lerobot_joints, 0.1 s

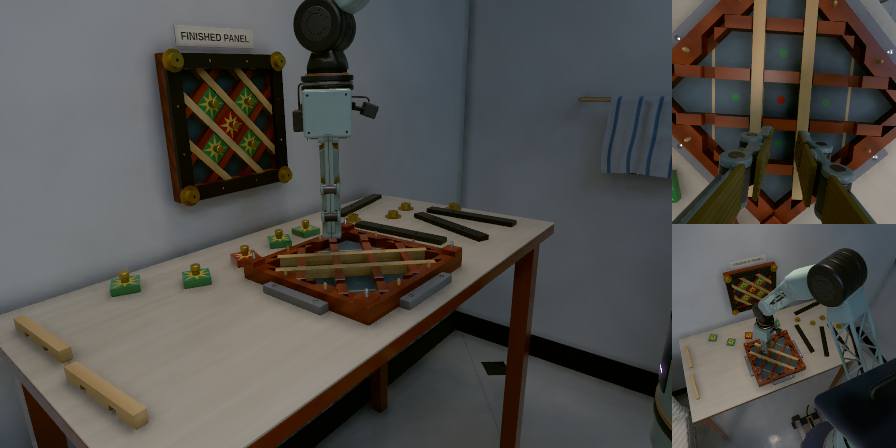R joints -22 31 115 0 34 -18, 658 253 106, 1 0 -100, -65 76 0, 28. Torso joints 23. Base. Camera 92 876 359, 64 -71 -29, -75 -66 -3
{"j1.pos": -22.0, "j2.pos": 30.8, "j3.pos": 114.7, "j4.pos": -0.2, "j5.pos": 34.2, "j6.pos": -18.3, "grip.pos": 16, "t1.pos": 23.1, "forward.pos": 0.0, "left.pos": 0.0, "turn_left.pos": 0.0}

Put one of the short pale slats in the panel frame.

{"j1.pos": -26.7, "j2.pos": 32.0, "j3.pos": 112.0, "j4.pos": -0.3, "j5.pos": 35.7, "j6.pos": -9.1, "grip.pos": 16, "t1.pos": 23.0, "forward.pos": 0.0, "left.pos": 0.0, "turn_left.pos": 0.0}
